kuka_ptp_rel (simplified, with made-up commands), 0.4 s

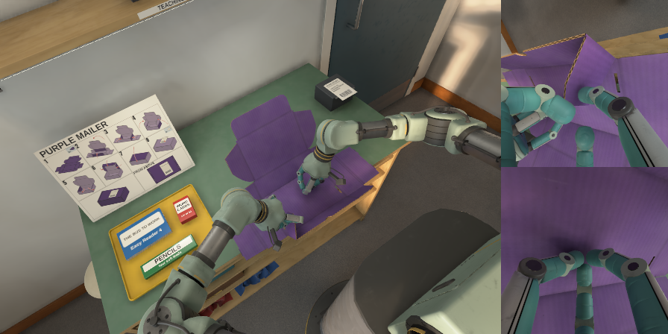R joints 61 25 -76 88 99 -84 11, 512 -29 840, 1 38 -93, 32 88 36, 5, tips 0 -10 146, 10 5 147, -9 5 146. L joints 66 45 -83 107 114 -73 -2, 434 104 893, -10 -52 -85, -24 84 -49, 10, tips 0 1 146, 17 -9 108, -17 -9 108. Torso joints 408. Base. Camera 158 291 1670, 54 -21 -82, -53 -84 -13

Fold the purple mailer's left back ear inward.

R: PTP_REL {A1 -0.01, A2 0.00, A3 0.02, A4 -0.06, A5 0.03, A6 0.01, A7 -0.07}
R: GRIP(15.2)
L: PTP_REL {A1 -5.36, A2 6.85, A3 5.38, A4 -7.40, A5 -0.80, A6 6.46, A7 -12.44}
L: GRIP(9.7)
